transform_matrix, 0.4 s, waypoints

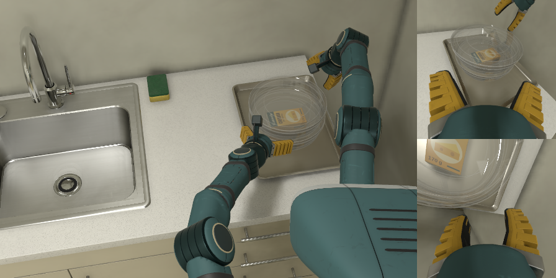R 470 -819 134, 45 -13 -88, 86 -21 47, 58. L 469 -522 124, 17 -88 -43, -98 -19 0, 87. Camera -43 380 1316, 41 -51 -76, -81 -59 -4
right matrix: 0.247 0.857 0.453 0.470 0.969 -0.209 -0.133 -0.819 -0.019 0.472 -0.882 0.134; gripper: 0.058
left matrix: 0.081 -0.982 0.173 0.469 -0.426 -0.191 -0.884 -0.522 0.901 -0.002 -0.434 0.124; gripper: 0.087

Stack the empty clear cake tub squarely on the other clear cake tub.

right matrix: 0.416 0.805 0.422 0.440 0.909 -0.363 -0.205 -0.820 -0.012 0.469 -0.883 0.205; gripper: 0.087
left matrix: 0.110 -0.981 0.161 0.462 -0.545 -0.195 -0.816 -0.488 0.831 0.002 -0.556 0.182
